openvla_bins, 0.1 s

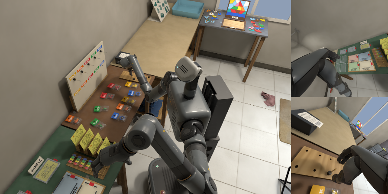R -105 -215 1918, 2 67 75, 60 -61 52, 45, tips 16 16 124, 26 77 125, 6 78 124, -15 77 121. L -120 249 795, -1 70 72, 99 -10 11, 96, tips 17 13 122, 29 -106 123, 6 -107 125, -18 -107 121. Base. Camera 2098, 1 -70 -71

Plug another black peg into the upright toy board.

128 130 130 128 128 128 116 128 130 128 128 126 128 128 127 128 128 127 128 128 128 128 128 128 128 255 128 128 128 128 128 128 128 128 128 128 128 128 128 128 128
